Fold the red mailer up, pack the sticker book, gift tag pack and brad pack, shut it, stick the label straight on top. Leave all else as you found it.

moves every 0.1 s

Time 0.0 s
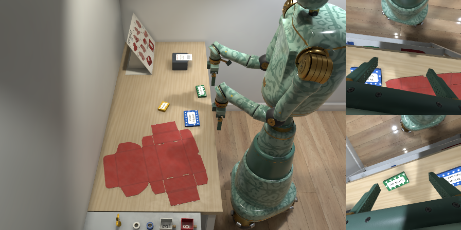C545 R555809634500600500487500401110e621758605 L555814547500600499488499401110e610759500

hold
Re502501505
Re505502514
Re507502518
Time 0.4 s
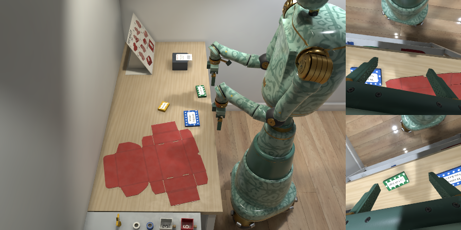C545 R555809634500600500488500401110e622759608 L555815547500600499488499401110e610759500

hold
hold
hold
B501500502
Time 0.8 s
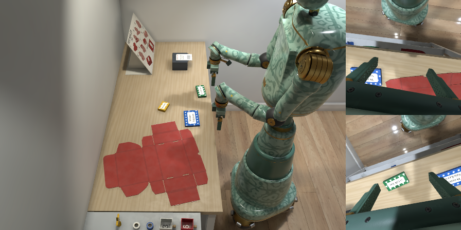C545 R555809633500600500488500401110e623759611 L555815547500600499488499401110e610759500

B504502510
B510504523
B517507536
B522509548
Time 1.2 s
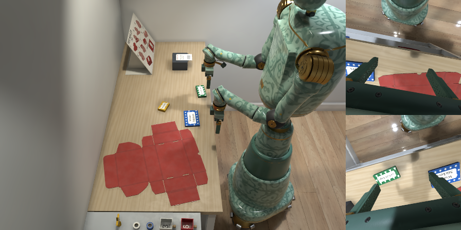C545 R544809625500600500496500400110e615759608 L550814538500600499496499400110e609759497

B526511556
B527512560
R501499500 B527512560
B526511556
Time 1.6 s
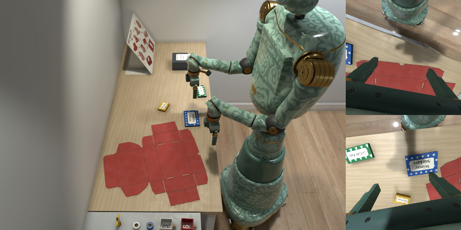C545 R520809602500600500513500401110e594759599 L542815518500600499514499401110e607759489

L501499500 B523510549
B517507538
B511504524
B505502510
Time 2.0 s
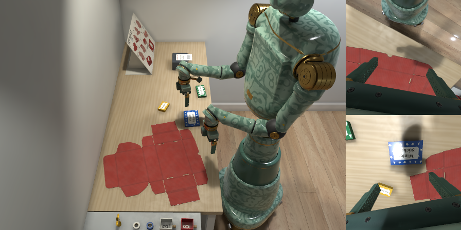C545 R508809588501600500523500403110e581759591 L538815507500600500523500403110e606759483

hold
hold
hold
hold
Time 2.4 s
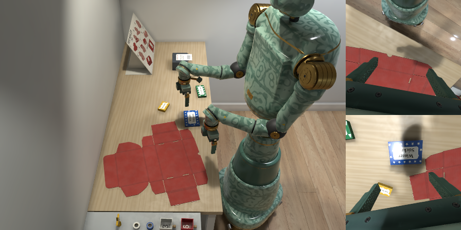C545 R509809588500600500523500403110e580759590 L538814507500600499523499403110e606759482

hold
L498498501500501500500
L493495503501502501500e493498496
L487491504502504502500e487496491
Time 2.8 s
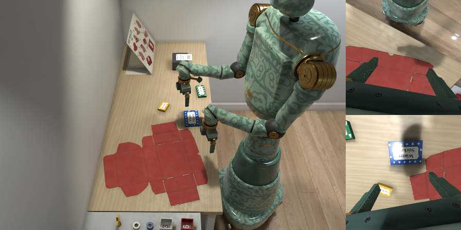C545 R509809589500600500523500403110e581759590 L536813508499600500521500402110e605758482

L481488505502507503500e480494487
L476484506502509503500e474490484
L473480505502510503500e468486480
L472476501502511503500e465482477
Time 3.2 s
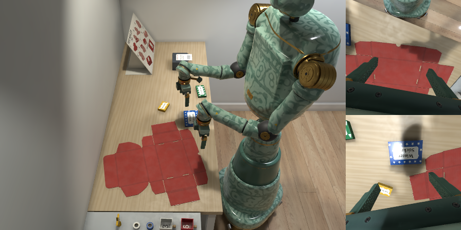C545 R509809588500600500523500403110e581759590 L526806510495600503508503400110e594754475

L472474497501511502500e462476474
L471473491500511500500e459470472
L472471484498509499500e459464471
L473468476497507498500e461458469
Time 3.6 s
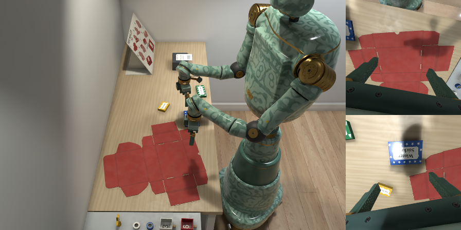C545 R509809588500600500522500403110e581759590 L514794505495600502493502400110e578742464

L474465468497505497500e464452469
L475463461497502497500e469448469
L477459456497498497500e474444470
L479455452497495496500e480442472
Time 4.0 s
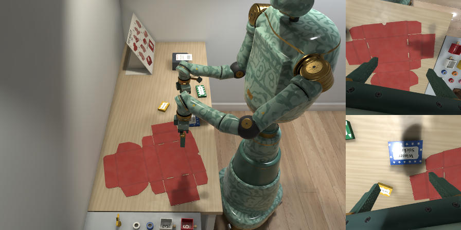C545 R509809588500600500523500403110e581759590 L503778488499600497492497400110e564720450

L481452451497492497500e485443475
L483451452498490498500e491445478
L486451454500489499500e496448480
L489452458501489500500e501452482
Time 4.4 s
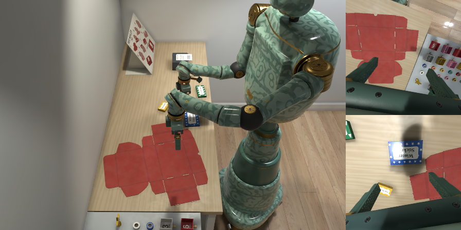C545 R509809588500600500523500403110e581759590 L497757468502600496507496400110e561697440

L492456464502490500500e502460487
L494460470502490501500e504466489
L496467476502491501500e504472492
L498474482502494501500e505478493
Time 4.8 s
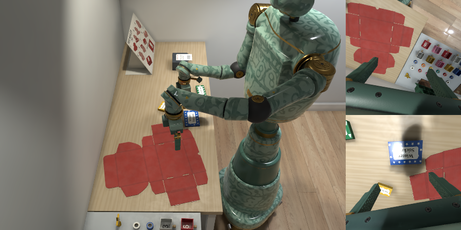C545 R509809588500600500523500403110e581759590 L494741455501600499521499402110e562682435

L499482488501496501500
L500491494
L500497498500499500500
hold
hold
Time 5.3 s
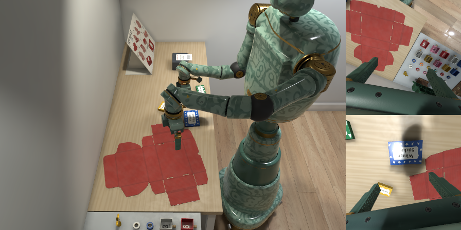C545 R509809588500600500523500403110e581759590 L494738453500600500523500403110e564678433

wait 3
R499499500
R497499500501498501500
R493499500502495503500
R488498500503493505500
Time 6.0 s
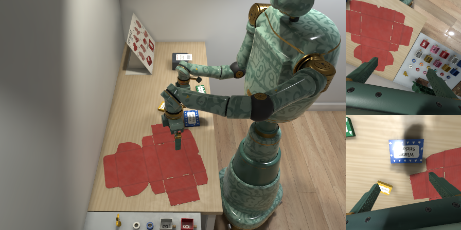C545 R507809588499600502526502403110e580759590 L494738453500600500523500403110e564678433

R484496499504491507500e496500501
R479494498506488509500e495499502
R474493497507486510500e494498500
R470490494508484512500e493498498
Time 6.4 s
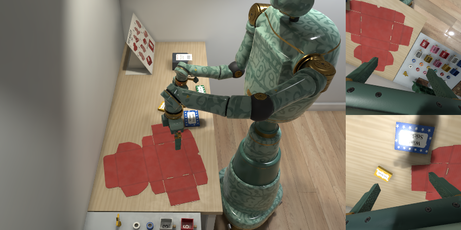C545 R498807588486599508541513410110e578758590 L494738453500600500523500403110e564678433

R466488492509482514500e493498499
R461484488509479516500e492497499
R457480484510477518500e490496499
R455475479512476520500e490497499
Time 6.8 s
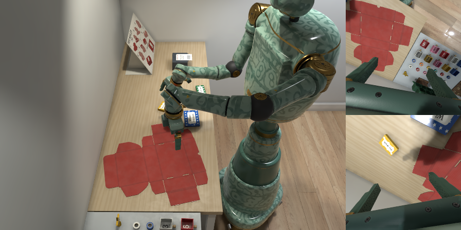C545 R482801583461591514560536428110e574757590 L494738453500600500523500403110e564678433

R454470474513475521500e489496499
R454466468513473523500e489496498
R455460461513472525500e489495498
R458455453514471527500e488495499
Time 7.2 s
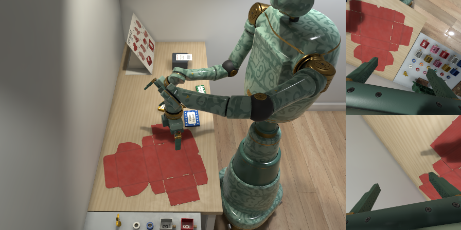C545 R462787569430571508564567463110e568755589 L494738453500600500523500403110e564678433

R463451446514470528500
R470448440515469530500
R479445435516469532500
R488434431524466537500
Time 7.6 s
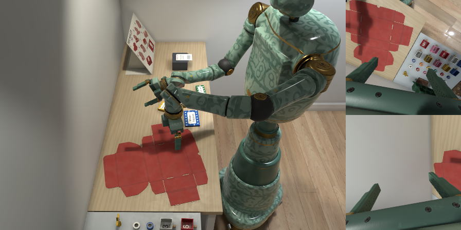C545 R449765544408536484536593505110e562752588 L494738453500600500523500403110e564678433

R496419432543463547500
R508418438562466556500
R522434445570470561500
R534459450572473563500
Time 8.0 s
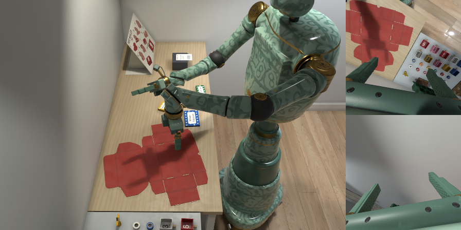C545 R451734517415494448453552571110e549743597 L494738453500600500523500403110e564678433

R541488460571474564500
R544515474570474564500
R541539493569473561500
R536553508565469556500e479459534
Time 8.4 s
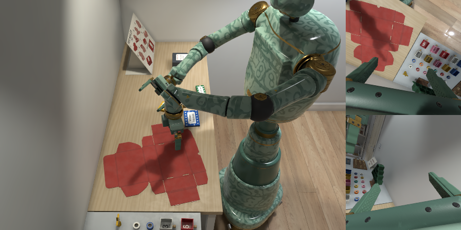C545 R469738506447503415441427534110e538729612 L494738453500600500523500403110e564679433

R526550518557466543500e481460522
R517537519546468526500e482463508
R509524518537473512500e483465498
R506513518531478504500
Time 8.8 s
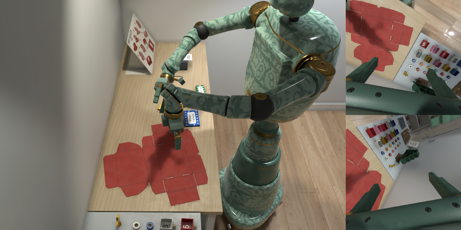C545 R476755513478546414483411457110e530713617 L494738453500600500523500403110e564678433

R504506522529481501500
R501502527527484501500
R498498532526486501500
R496494535526488500500
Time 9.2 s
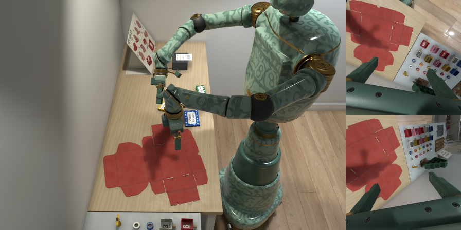C545 R477756524495576435500435424110e525701614 L494738453500600500523500403110e564678433

R495490537525489500500
R494487538523490501500
R493485537521492501500
R492483536520494501500
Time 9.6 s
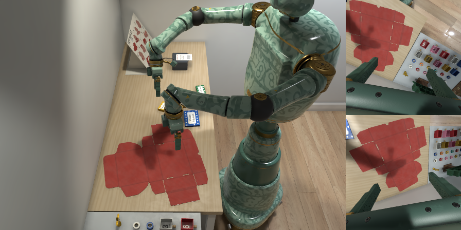C545 R474752540500593463513464408110e523690612 L494738453500600500523500403110e564678433

R493481534518494501500
R493481531516495501500
R494482527515496500500
R495483524513497500500
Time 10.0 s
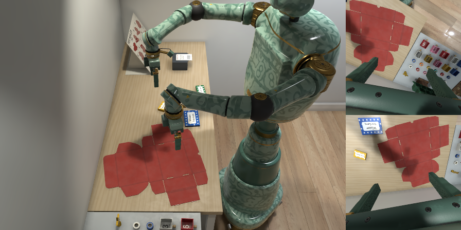C545 R470744553501599486520486403110e522682610 L494738453500600500523500403110e564678433

R496484520510498501500
R497487516508498501500
R499491512506499500500
R499494507504499500500
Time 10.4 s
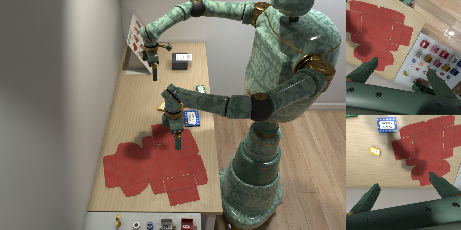C545 R469739560500600498523498403110e522678609 L494738453500600500523500403110e564678433

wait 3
R501499500
hold
hold
R501499499
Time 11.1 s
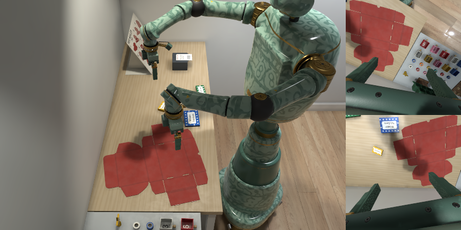C545 R468738561500600500524500403110e522678609 L494738453500600500523500403110e564678433

hold
R501499500
hold
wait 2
R501502500e499504501 L500502500
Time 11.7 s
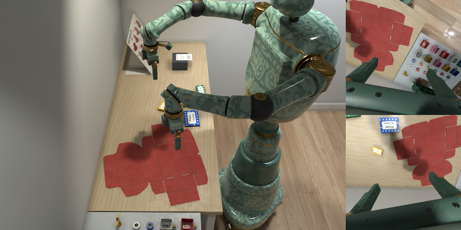C545 R469738561500600500524500403110e522678609 L494738453500600500523500403110e564678433

R501505500e499510501 L500506500e500508500
R501510500e499515501 L501510500e499513499
R500513500e499518501 L501513500e500516498
R500516500e499520501 L500516500e499520498
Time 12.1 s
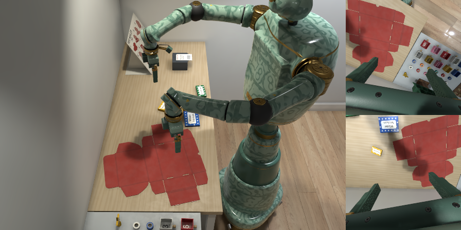C545 R469743561500600500524500403110e522683610 L494744453500600500523500403110e563683433

R500520500e498523502 L500520500e499524498
R500523500e498525502 L501523500e499526497
R501526501e498527503 L501525501e499527497
R501527501e498528502 L500527501e499528497
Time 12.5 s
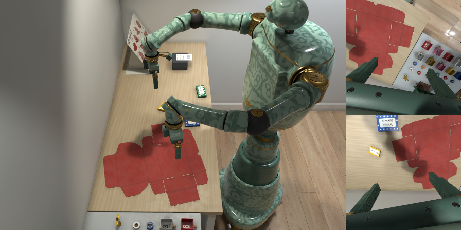C545 R469754561500600500523500403110e521694610 L494754453500600500523500403110e563694432

R500525500e498526501 L500525500e498526498
R501521500e498522501 L501521500e498521497
R501518500e498519502 L501517500e499518497
R501517500e498519501 L501517500e498518497
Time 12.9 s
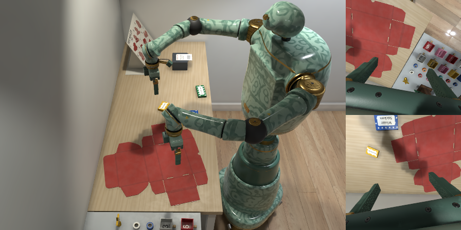C545 R469763561500600500524500403110e520704611 L494763453500600500523500403110e563704431

R500517500e498519501 L500518500e498519498
R500516500e498517501 L500517500e498517497
R500517500e497518502 L500517500e498518497
R501520500e497521502 L501519500e498521496
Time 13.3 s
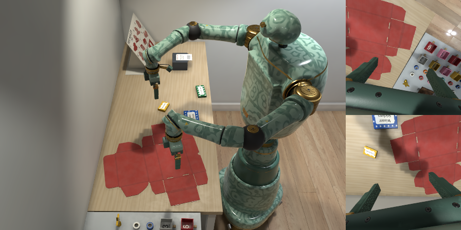C545 R468771561500600500524500403110e519712612 L494771453500600500523500403110e562712430

R501521500e497522502 L501520500e498522497
R501516500e497518502 L500516500e498518497
R501518500e497519502 L501518500e498519497
R501517501e497518502 L501517500e498518497
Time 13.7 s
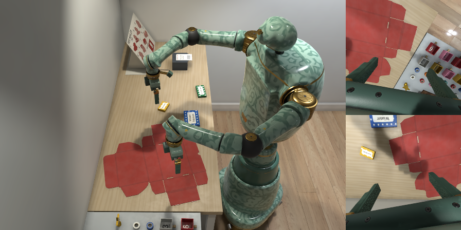C545 R469779561500600500524500403110e518720613 L494779453500600500523500403110e562720428

R500515501e497516502 L500516500e498517497
R500516500e496517502 L500516500e498517497
R500519500e496520502 L501519500500500499500e498520496
R500520500500500499500e496521502 L501519501e497521496
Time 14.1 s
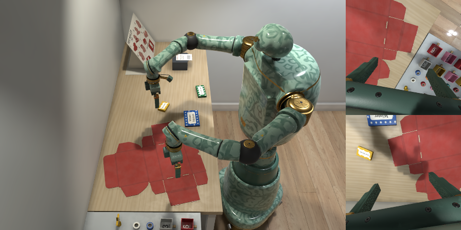C545 R468786561500600500523500403110e517728614 L494787453501600500523500403110e561728427

R501521500e496522503 L500521500e498522495
R501522500e496523503 L500522500e498523495
R501521500e496522503 L501522500e498522495
R500519500e496520503 L501519500e498520495
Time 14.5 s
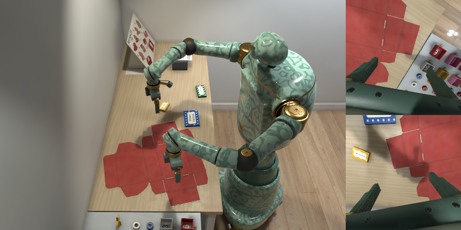C545 R468796561501600500523500403110e515737616 L494796453501600500523500403110e560738425

R500518500e496519503 L501518500e498519495
R501518500e496519504 L500518500e498519495
R501519500e496520504 L500519500e498520495
R500519501e495520504 L501519500e498520495
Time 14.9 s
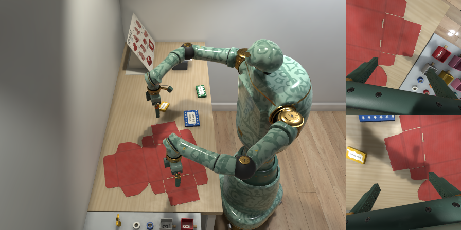C545 R468804561501600500523500403110e513746617 L494804453501600500523500403110e559746423

R500520500e495520504 L501520500e498520494
R501521500e495522504 L500521500e497522494
R501521500e495522504 L500521500e497522494
R500520500e495521504 L501519500e497521494
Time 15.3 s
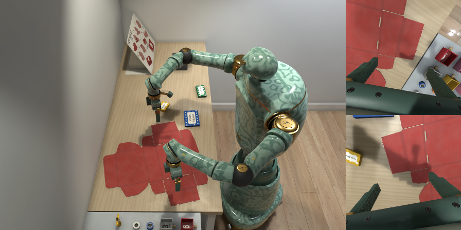C545 R468813561501600500523500403110e511755619 L494813453501600500523500403110e558755420

R501519500e495520504 L501519501e497520494
R501520500e495521504 L501520501e497520494
R501519500e495520504 L501519500e497520494
R500517500e495518504 L501517500e497519494
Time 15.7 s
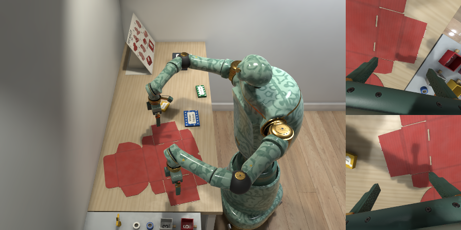C545 R468821561501600500523500403110e509764621 L494821453501600500524500403110e556764418

R501514501e495516504 L501514500e497517494
R501511500500500501500e495514504 L501511500e497514494
R501507500e497509503 L500507500500500501500
Re499504502
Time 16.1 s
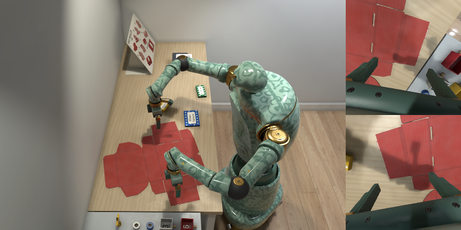C545 R468825561500600500523500403110e507769622 L494826453500600500523500403110e555770415

hold
hold
L501501500
hold
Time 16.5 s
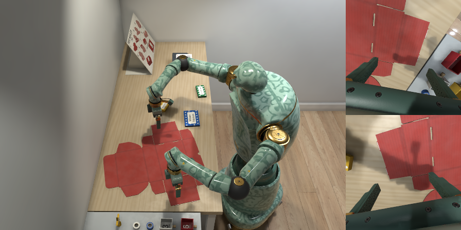C545 R468825561500600500523500403110e507769622 L494826453500600500523500403110e556770415

hold
R494506498500500500460 L492506500500500500460
R486512496500500500460 L483512499500500500460
R481517495500501500460 L478515498500501500460
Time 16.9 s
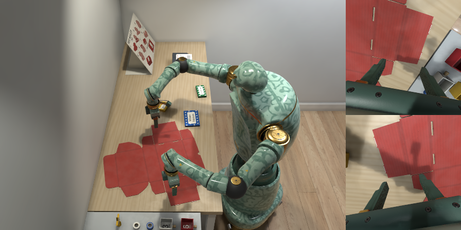C545 R465829560500600500523500403056e506771620 L490829453500600500523500403068e553771417

R479517494500501500460 L476516498500501500460
R479518494500500500460 L476517498500500500460
R480519494500500501471 L477518498500500501461
R484523495 L480521498
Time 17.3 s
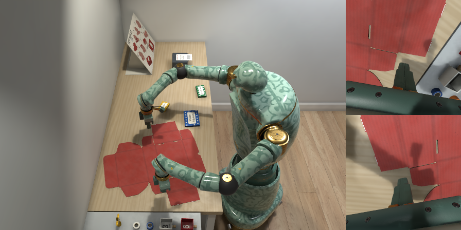C545 R456837557501600500523500403000e504776612 L480837452501600501523500403000e547776424

R488524496 L485524499
R493521497 L492522500
R498518499 L497518500
R501514500 L500514501
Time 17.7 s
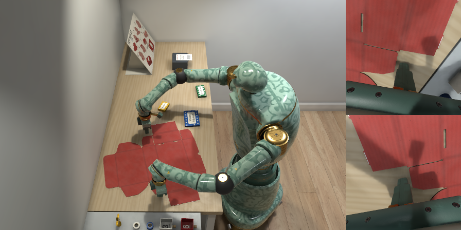C545 R454846556500600500522500403000e503781608 L476846451500600500523500403000e544782428

R501511500 L501511500
R500508500 L501508500
R501506500 L500506500
hold
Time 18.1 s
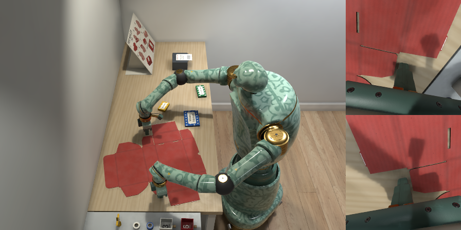C545 R454848556500600500523500403000e503783608 L477848452500600500522500403000e544784429

hold
hold
R501502499 L500502501
R501501497 L499501503
R502500493 L499500507
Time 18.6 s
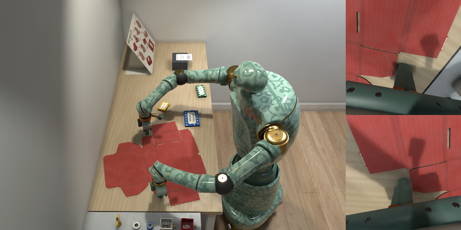C545 R454848555500600500523500403000e503783607 L476848452500600500523500403000e544784429

R503501490 L498500510
L499500507500501500500
R501500497
R501497496 L500497503
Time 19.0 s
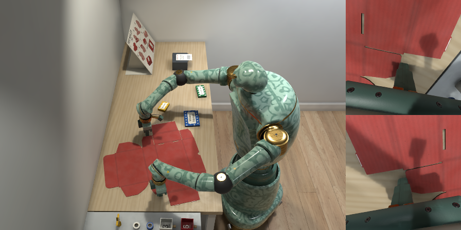C545 R454848554500600501522501403000e503783606 L476848454500600499522499402000e543784430

R501492496 L500492504
R502487495 L499486505
R503483493 L499483507
R503482492 L499483509
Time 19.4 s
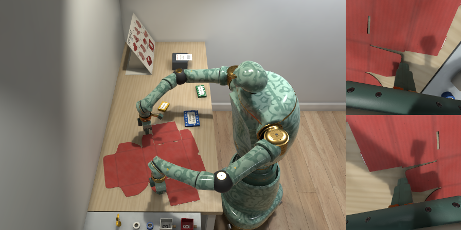C545 R454843553500600501522501403000e503781606 L476843454500600499522499402000e543781430

R503484491 L499484509
R502490493 L499490508
hold
hold
